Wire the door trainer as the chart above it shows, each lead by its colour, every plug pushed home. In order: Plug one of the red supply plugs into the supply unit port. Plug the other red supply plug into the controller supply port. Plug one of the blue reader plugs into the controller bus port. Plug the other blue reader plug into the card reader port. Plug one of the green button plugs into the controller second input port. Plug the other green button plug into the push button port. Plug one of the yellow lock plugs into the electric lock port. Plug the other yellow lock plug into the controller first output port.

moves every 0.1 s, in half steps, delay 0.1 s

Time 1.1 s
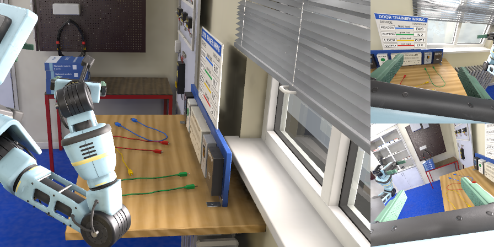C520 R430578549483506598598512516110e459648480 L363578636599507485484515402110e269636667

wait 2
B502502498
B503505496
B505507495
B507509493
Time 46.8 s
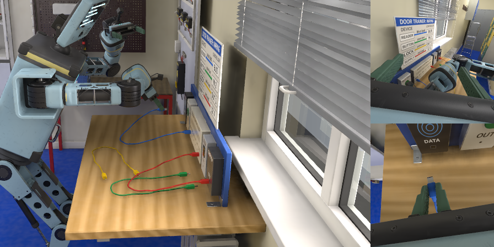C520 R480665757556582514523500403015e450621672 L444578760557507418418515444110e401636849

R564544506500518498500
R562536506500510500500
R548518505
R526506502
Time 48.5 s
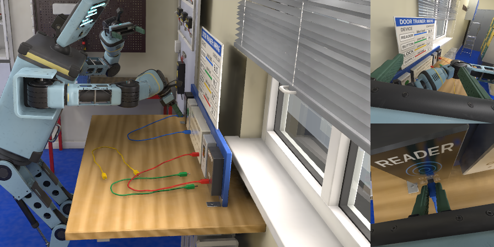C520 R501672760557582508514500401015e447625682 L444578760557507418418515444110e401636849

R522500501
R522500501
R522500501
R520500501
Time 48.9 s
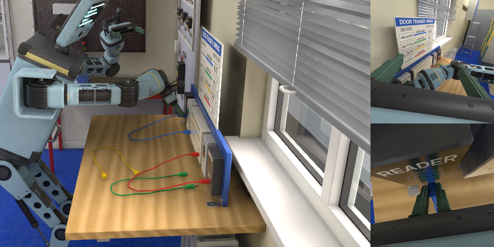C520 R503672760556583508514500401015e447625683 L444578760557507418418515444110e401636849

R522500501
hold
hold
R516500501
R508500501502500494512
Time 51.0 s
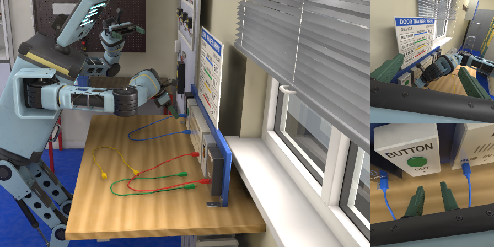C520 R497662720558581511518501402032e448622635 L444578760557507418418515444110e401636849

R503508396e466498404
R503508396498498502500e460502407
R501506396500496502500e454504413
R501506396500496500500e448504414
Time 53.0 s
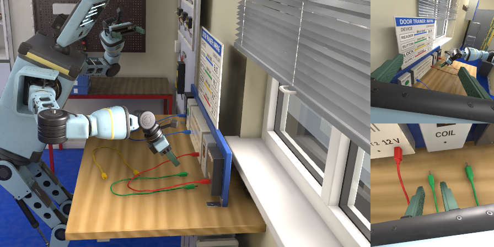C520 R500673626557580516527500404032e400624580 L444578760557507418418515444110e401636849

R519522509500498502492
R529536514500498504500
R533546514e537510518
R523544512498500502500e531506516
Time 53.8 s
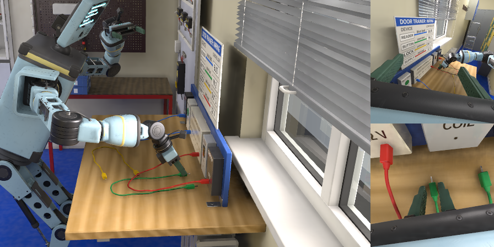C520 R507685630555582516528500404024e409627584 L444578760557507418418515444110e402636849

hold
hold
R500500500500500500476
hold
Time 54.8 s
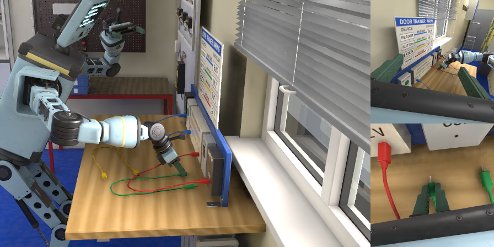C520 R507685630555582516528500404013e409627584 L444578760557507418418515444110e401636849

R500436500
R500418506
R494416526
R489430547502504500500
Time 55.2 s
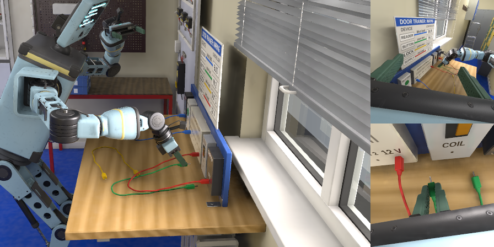C520 R507670630555582516528500404013e409623584 L444578760557507418418515444110e401636849

R483460571502506500500
R480490587500506500500e533492520
R478502595498508500500e538494525
R476504595500508498500e544498531
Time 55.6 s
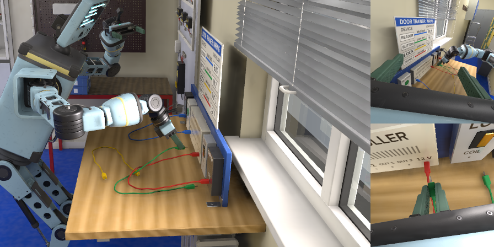C520 R503663646556582514524500403013e415621588 L444578760557507418418515444110e401636849

R476506595500508500500
R478506595500508500500
R480506597500508500500
R486514591500506500500
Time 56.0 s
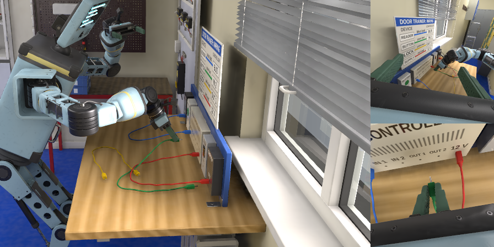C520 R497664667557582510518500402013e426622597 L444578760557507418418515444110e402636849

R516530567500504498500
R541546541e537514545
R547536519500502500500
R540516507
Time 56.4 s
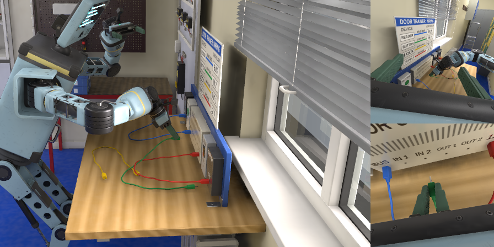C520 R501671680557581509515500401013e435625607 L444578760557507418418515444110e402636849

R522504501
hold
hold
R500500500
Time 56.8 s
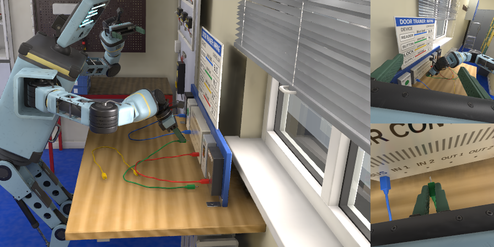C520 R505672681558581509515500401013e436625608 L444578760557507418418515444110e402636849

hold
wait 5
R504498502500500502500
R510496503500500504500
R516496503
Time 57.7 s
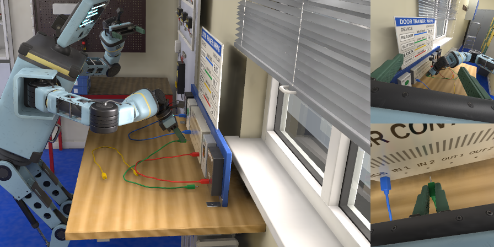C520 R506672681556582508515500401013e436625609 L444578760557507418418515444110e402636849

R518500503
R520500503
R520500501
R520500501
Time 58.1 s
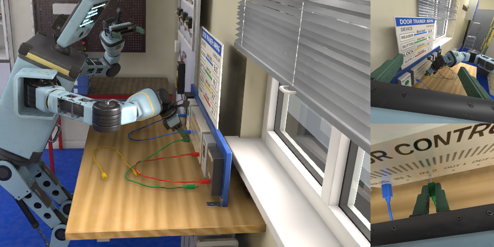C520 R510672682556582508515500401013e438625611 L444578760557507418418515444110e402636849

R520500503
R522500503
R520500503
R520500503
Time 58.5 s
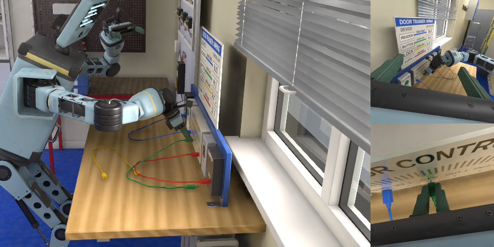C520 R512672682555583508514500401013e439625613 L444578760557507418418515444110e402636849

R520500501
R516500503
R518500503
hold
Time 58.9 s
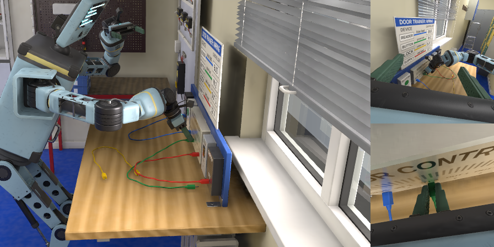C520 R513672682555583508515500401013e440625614 L444578760557507418418515444110e402636849

hold
R512500501
R506500500502500496514
hold
hold
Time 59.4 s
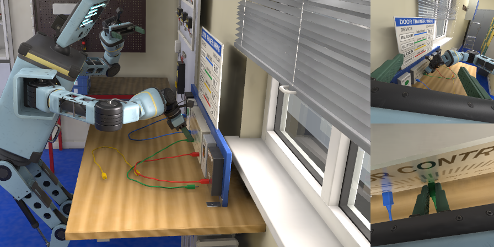C520 R514672682555583508515500401026e440625614 L444578760557507418418515444110e402636849

R500502500
R498500500500500498505
R490486499
R478468495
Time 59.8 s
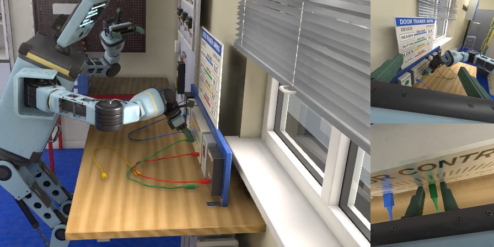C520 R514672683556582508515500401032e439625613 L444578760557507418418515444110e402636849

R467450478
R461444455
R473466426500502500500
R488494405e446494436
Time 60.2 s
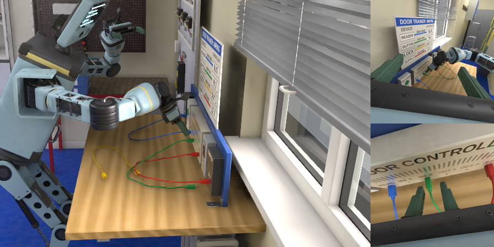C520 R507661675557582508514500401032e432622603 L444578760557507418418515444110e402636849

R495510395e442500438
R497512394500502498500e438504442
R497514394e437506448
R497512394500502498500e439504454
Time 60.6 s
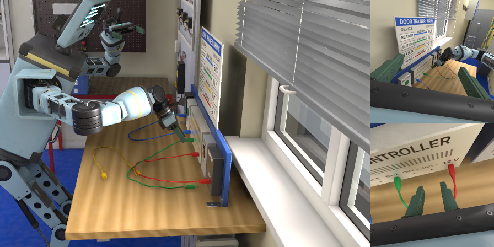C520 R506663652558581507513500401032e419622591 L444578760557507418418515444110e401636849

R497514394e443504460
R499512396500502498500e446504466
R499510396e448502470
R497512396500500498500e452500475
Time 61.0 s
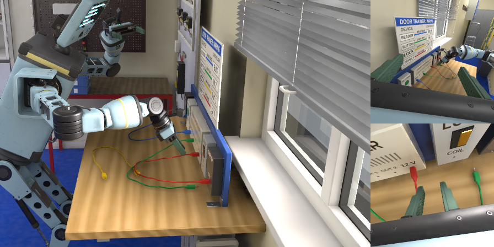C520 R506666629559581507512500401032e407623583 L444578760557507418418515444110e401636849

R497518398
R496522404500502498500
R497524428
R499524454
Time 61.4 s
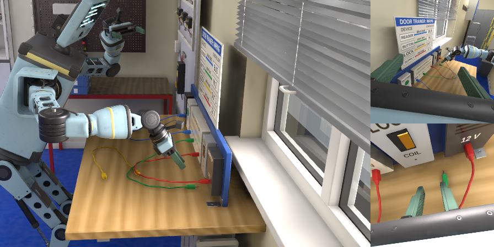C520 R506670608560580507511500401032e399623579 L444578760557507418418515444110e401636849

R499514478
hold
hold
hold
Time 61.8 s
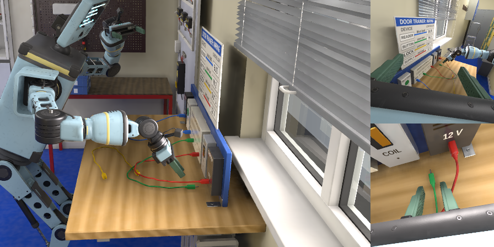C520 R506672604560580507511500401032e398624579 L444578760557507418418515444110e401636849

R512508503500500500497
R524520506500498502492
R536536506
R540546505500500502500
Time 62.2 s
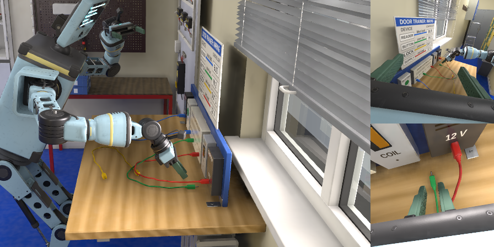C520 R511677605559580507512500401024e403625581 L444578760557507418418515444110e401636849

R528546504500500502500
R514534501
R504522498
R502512500
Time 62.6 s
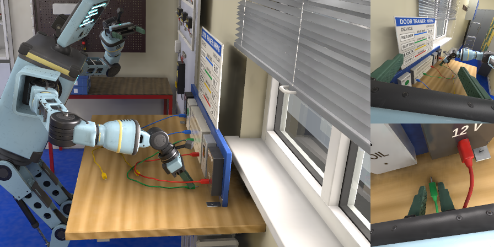C520 R515684605558581508512501401024e408628584 L444578760557507418418515444110e401636849

R502506502
hold
hold
R498500498500500500476
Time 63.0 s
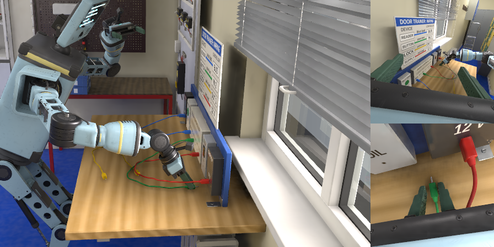C520 R515685605558581507512501401024e408628584 L444578760557507418418515444110e401636849

hold
R500500500
hold
hold
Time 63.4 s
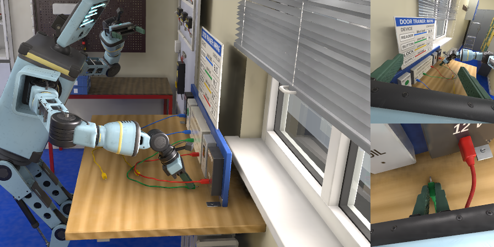C520 R515685605558581507512501401013e408628584 L444578760557507418418515444110e401636849

hold
R500482500
R500458500
R500430502e496476496
R499412508e500472498
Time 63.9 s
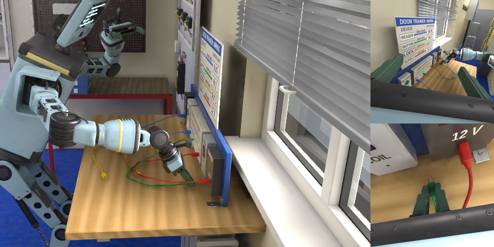C520 R515679605558581507512500401013e408625583 L444578760557507418418515444110e402636849

R494416532e502478500
R488436559e506484502
R482466583e510490505
R480490597
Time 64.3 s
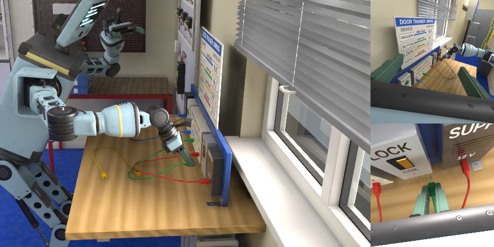C520 R513663614559581507512500401013e408622583 L444578760557507418418515444110e401636849

R479502603500498500500
R479504603
R479502603
R479502603e535496522
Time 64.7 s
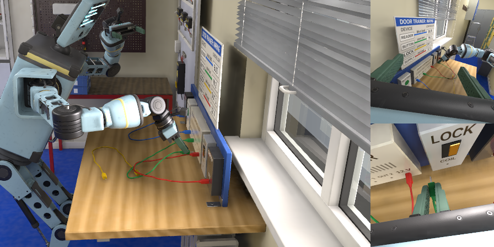C520 R508663636559581507513500401013e414622587 L444578760557507418418515444110e401636849

R479502603
R479500603
R477502603500498500500
R479502603e549498543
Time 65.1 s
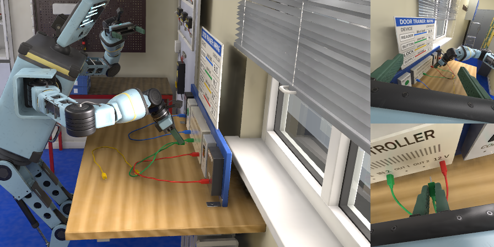C520 R502663659558581508513500401013e424622594 L444578760557507418418515444110e401636849

R479502603e553496552
R477502605e554498560
R479502603e552500564
R477502603e551502572
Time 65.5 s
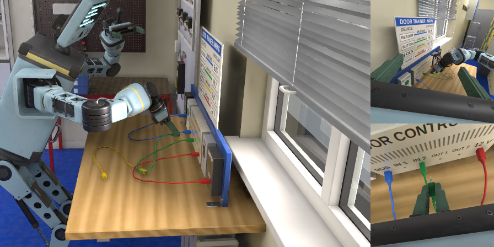C520 R497664681558581508514500401013e435622607 L444578760557507418418515444110e401636849

R477502603500498500500e549502577
R477502603e545500581
R479502603e540500585
R479500603500500498500e536500591
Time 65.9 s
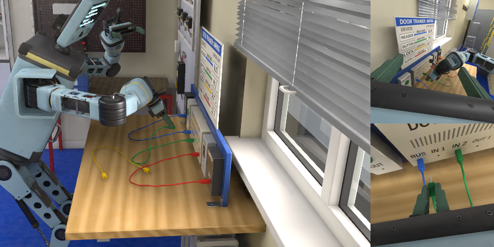C520 R491664704558581509514500401013e445622625 L444578760557507418418515444110e401636849

R477504603e530502590
R484508597e524504592
R513528575500498500500e515514573
R541544551
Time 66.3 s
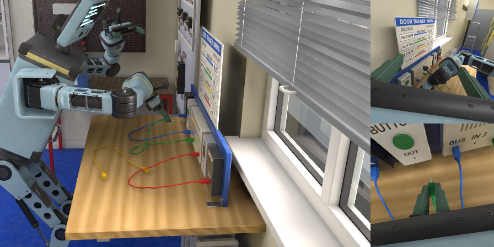C520 R487666725559581509515500401013e450623644 L444578760557507418418515444110e401636849

R548536525
R542518509
R526504502
hold
